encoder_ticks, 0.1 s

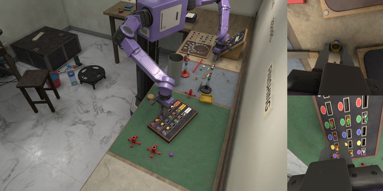R joints 108 55 42 77 -51 -71 -65, 545 -432 83, 0 0 -100, 99 13 0, 20. L joints 111 74 31 120 -89 -63 -110, 366 341 12, 0 0 -100, -9 100 0, 29. Torso joints 800. Base. Camera 1038 -969 930, -56 44 -70, 63 78 -1
3273,2673,2524,2929,1468,1238,1310,20,3312,2892,2400,3414,1032,1333,802,29,800,0,0,2048

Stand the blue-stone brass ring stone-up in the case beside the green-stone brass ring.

3273,2673,2525,2929,1469,1238,1310,20,3312,2891,2400,3414,1033,1333,802,0,800,0,0,2048
